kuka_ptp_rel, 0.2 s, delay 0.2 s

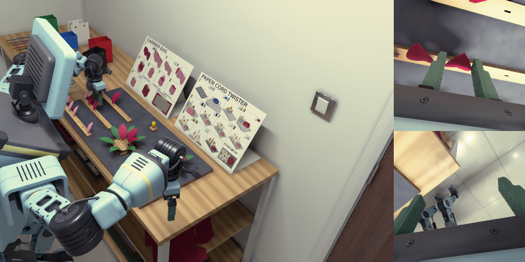R joints 30 116 19 103 118 -96 40, 420 -471 207, 0 0 -100, -35 -94 0, 110. L joints 135 62 -92 100 -84 95 -137, 525 365 71, 1 -1 -100, 8 -100 1, 38. Torso joints 282. Base. Camera 14 -1089 1062, 50 62 -61, 82 -57 9

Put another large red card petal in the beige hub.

L: PTP_REL {A1 0.70, A2 -0.18, A3 0.53, A4 -0.32, A5 0.52, A6 1.09, A7 -0.04}
L: GRIP(38.0)
